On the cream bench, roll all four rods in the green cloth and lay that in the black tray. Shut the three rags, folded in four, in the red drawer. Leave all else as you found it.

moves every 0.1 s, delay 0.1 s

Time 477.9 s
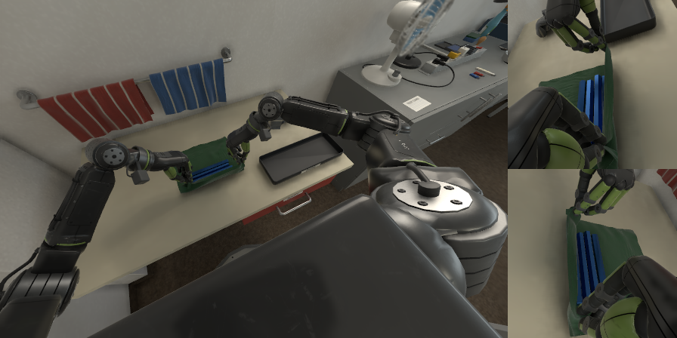C558 R489622339504598480400504501000t514539625i523550626m504551626r487547621l472549610e583577326 L447622318513598484431498428000t515456622i522447627m504453624r487453622l472451609e399599243 E474557

R495503510495496498500 L495503510496502497500
R495504509495496499500 L495503510495502497500
R495503509494496499500 L494504509495502497500
R495504509494496498500 L495504509495502497500
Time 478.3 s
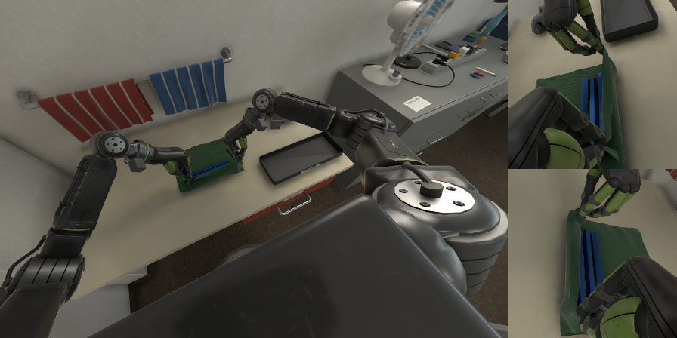C558 R488624343507596473400506495000t514539625i523550626m504551626r487547621l472549610e576578328 L445623323516596477429495430000t515456622i522447627m504453624r487453622l472451609e401597249 E474557

R495505509495496498500 L495505509495502497500
R496506508495496499500 L496506509496502497500
R496506508494496499500 L496506508496502497500
R496506508494497499500 L496506507496502497500i498516494
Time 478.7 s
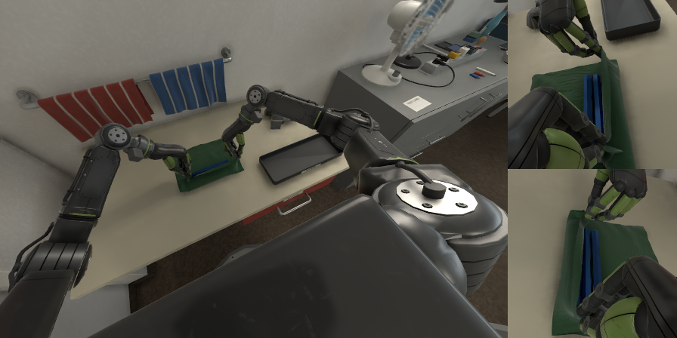C558 R486626347511593465401508488000t514539625i523550626m504551626r487547621l472549610e567579330 L443626327520593469426494433000t515456622i522447626m504453624r487453622l472451609e404595255 E474557

R496507507495497499500 L495507507496502497500
R496508506495497499500 L497508507496502497500
R496507506496497499500 L497507506496502498500t502485494m500504499
R496506504497498499500 L498506505497502498500
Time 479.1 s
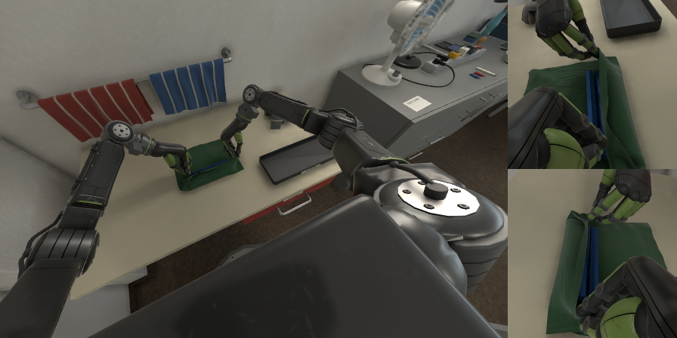C558 R484630350514589457402508483000t514539625i523550625m504551626r487547621l472549610e559580331 L442629330524590462424493435000t515454622i523452625m504452624r487453622l472451609e407593260 E474557

R498504502497499499500 L499504503498501498500
R499503501498499500500 L500502501t503485494i497511495m501505497
L500501500499500500500
hold
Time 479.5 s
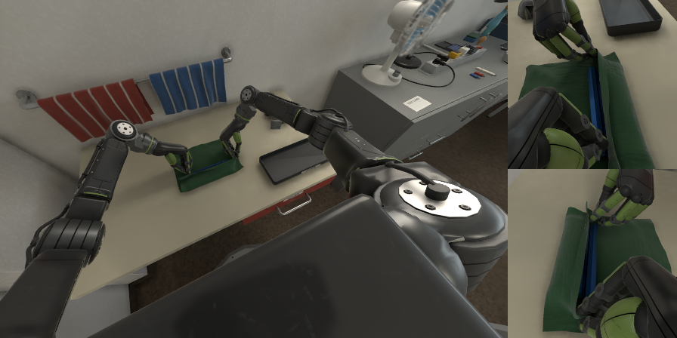C558 R483632352516587453402508480000t514539625i523550625m504551626r487547621l472549610e553581332 L441632332525587459423493437000t514454622i523452625m503453625r487453622l472451609e409591264 E474557

Lt503486494
hold
hold
hold
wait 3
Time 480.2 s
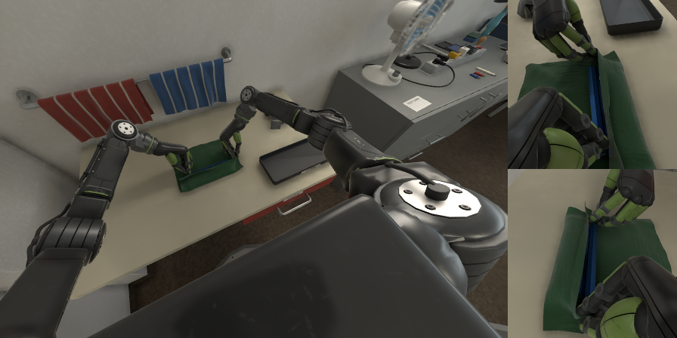C558 R483632352516587453402507480000t514539625i523550625m504551626r487547621l472549610e553581332 L441632332525587458423492437000t514453622i524452625m504452625r487453622l472451609e410590265 E474557

hold
hold
hold
hold
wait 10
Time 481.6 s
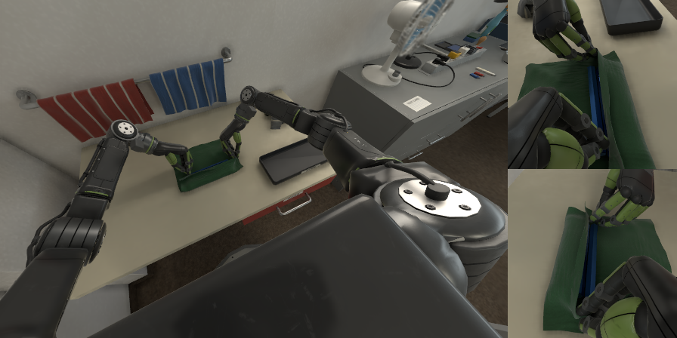C558 R483632352516587453402507480000t514539625i523550625m504551626r487547621l472549610e553581332 L441632332525587458423492437000t514453622i524452625m504452625r487453622l472451609e410590265 E474557

hold
hold
hold
hold
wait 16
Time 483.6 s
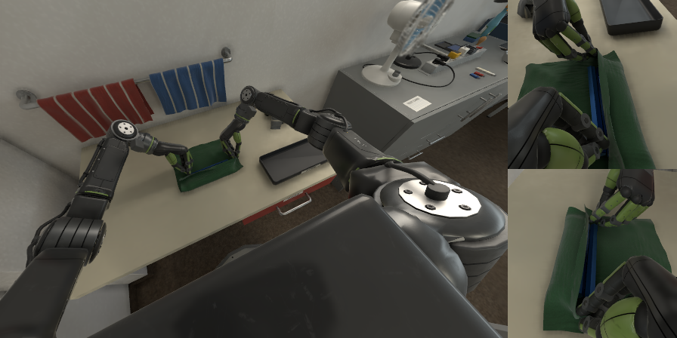C558 R483632352516587453402507480000t514539625i523550625m504551626r487547621l472549610e553581332 L441632332525587458423492437000t514453622i524452625m504452625r487453622l472451609e410590265 E474557

hold
hold
hold
hold
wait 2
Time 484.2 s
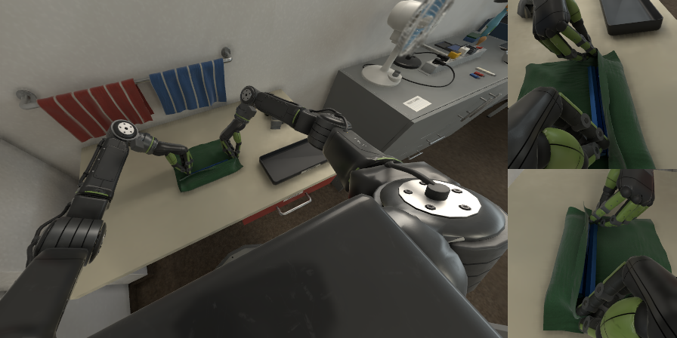C558 R483632352516587453402507480000t514539625i523550625m504551626r487547621l472549610e553581332 L441632332525587458423492437000t514453622i524452625m504452625r487453622l472451609e410590265 E474557

hold
hold
hold
hold
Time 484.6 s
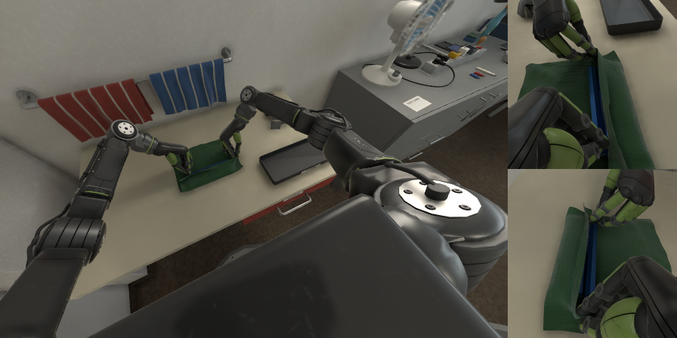C558 R483632352516587453402507480000t514539625i523550625m504551626r487547621l472549610e553581332 L441632332525587458423492437000t514453622i524452625m504452625r487453622l472451609e410590265 E474557

hold
hold
hold
hold
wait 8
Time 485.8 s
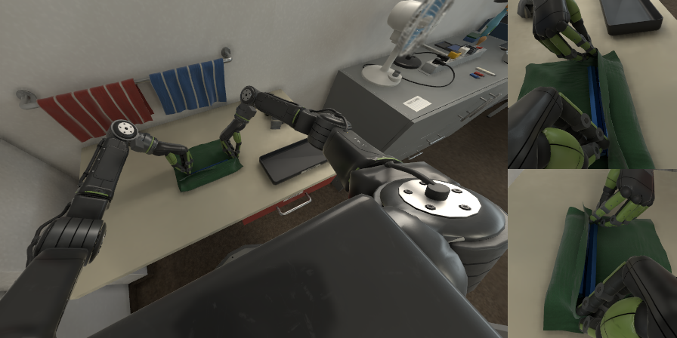C558 R483632352516587453402507480000t514539625i523550625m504551626r487547621l472549610e553581332 L441632332525587458423492437000t514453622i524452625m504452625r487453622l472451609e410590265 E474557

hold
hold
hold
hold
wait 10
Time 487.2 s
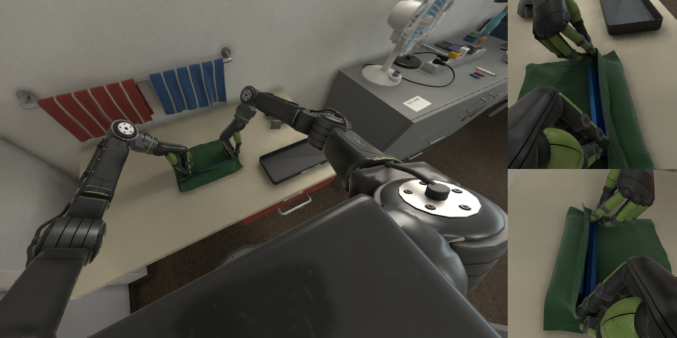C558 R483632352516587453402507480000t514539625i523550625m504551626r487547621l472549610e553581332 L441632332525587458423492437000t514453622i524452625m504452625r487453622l472451609e410590265 E474557

hold
hold
hold
hold
hold
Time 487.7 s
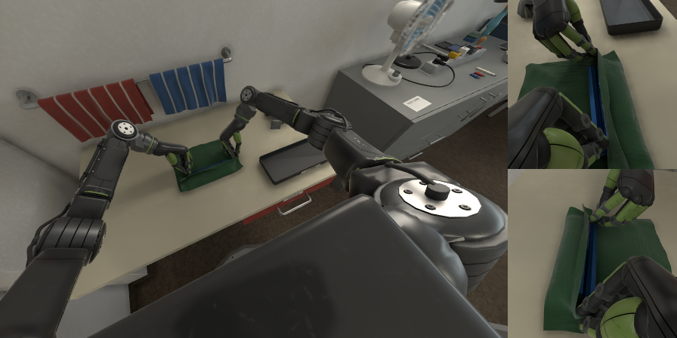C558 R483632352516587453402507480000t514539625i523550625m504551626r487547621l472549610e553581332 L441632332525587458423492437000t514453622i524452625m504452625r487453622l472451609e410590265 E474557

hold
hold
hold
hold
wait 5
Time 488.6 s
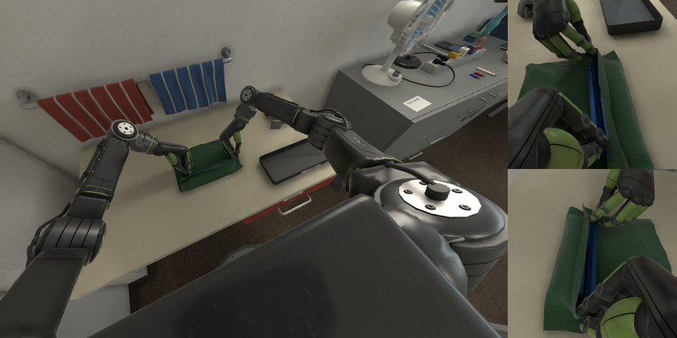C558 R483632352516587453402507480000t514539625i523550625m504551626r487547621l472549610e553581332 L441632332525587458423492437000t514453622i524452625m504452625r487453622l472451609e410590265 E474557

hold
hold
hold
hold
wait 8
